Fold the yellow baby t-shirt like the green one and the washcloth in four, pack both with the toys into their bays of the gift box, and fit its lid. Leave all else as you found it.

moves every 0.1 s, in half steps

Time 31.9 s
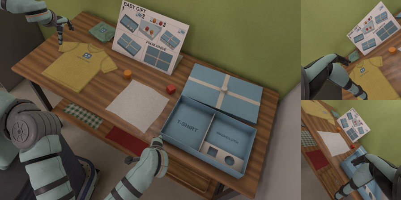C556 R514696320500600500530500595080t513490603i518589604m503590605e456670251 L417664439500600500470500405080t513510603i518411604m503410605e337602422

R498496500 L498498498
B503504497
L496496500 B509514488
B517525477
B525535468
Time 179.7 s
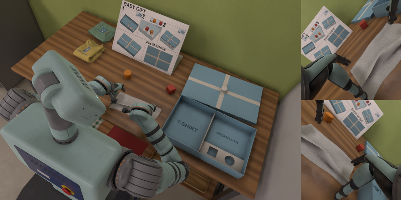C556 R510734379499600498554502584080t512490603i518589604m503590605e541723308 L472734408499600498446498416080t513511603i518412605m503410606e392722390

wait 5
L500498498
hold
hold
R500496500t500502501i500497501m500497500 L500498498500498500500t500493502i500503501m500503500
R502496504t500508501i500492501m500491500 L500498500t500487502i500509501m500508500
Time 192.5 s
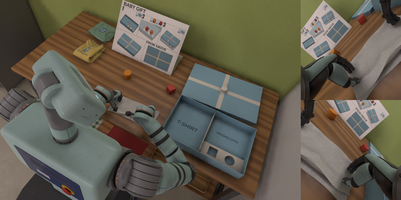C556 R513743383500600500548500588021t513522605i518556605m504556605e546719306 L471743404500600500452500412022t513479605i518444605m504443605e390726383

R500502498 L498502498
R500500498
hold
R498498500
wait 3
R500498498 L500498500
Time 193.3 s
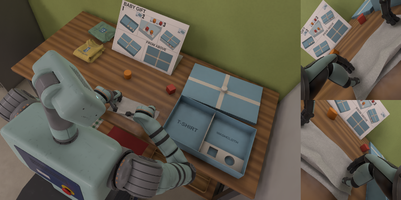C556 R513743383500600500548500588022t513522605i518557605m504556605e547719306 L471743404500600500452500412022t513479605i518444605m504443605e389726383

L500500500
R498500498
hold
L498498498
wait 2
R500500498 L500500498
hold
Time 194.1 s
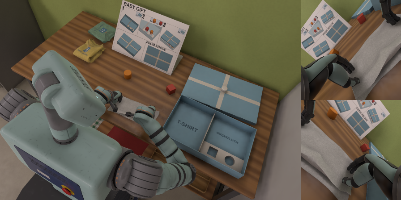C556 R513744383500600500548500588021t513522605i518557605m504556605e547719305 L471744404500600500452500412022t513478605i518444605m504443605e389726383

Rt500499500
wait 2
R498498498t499493500i500505500m500506500 L498500498t500506500i500494500m500494500
R496498496t499486499i500511500m500511500 L496500496t500513499i500489500m500487499
R496500494t499478499i500516500m500516500 L496498494t500521499i500484500m500479499
R496500494t500473498i500518500m500518500 L496498494t501527498i500480500m500473498
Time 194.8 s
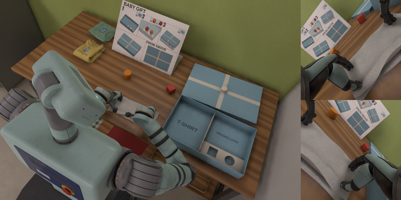C556 R513744382500600500548500588041t512512604i518566605m504565605e546720305 L470744403500600500452500412041t513487604i518434605m504433605e389726383

R496498492t501470496i500518500m500522499 L496500494t501530496i500478499m500471497
R496498492t501470492i500514500m500526498 L496500492t501528493i500485499m500472495
R496500494t501488497m500523497 L496498492t500521492i500489498m500485498
R496500494t500502501i500506499m500513498 L496498494t500504498i500492497m500502502
R496498494t500509504m500499501 L496498494t499492504i500497499m500510504
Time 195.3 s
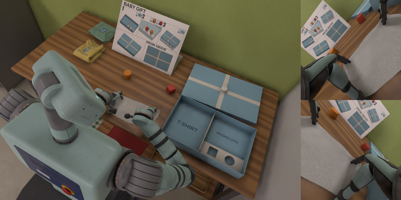C556 R512744381500600500548500588080t513484601i518587605m503598603e546720304 L470744402500600500452500412080t514522598i518409603m504403603e388727381

R496498494i500503499m500493502 L496500494t501489505
R496498494t500504502m500492502 L496500492t501491504i500502501m500505502
R496498494 L494500492t500495502m500504501
R494500494m500496501 L494502494m500505502
R494500494m500496501 L496502494
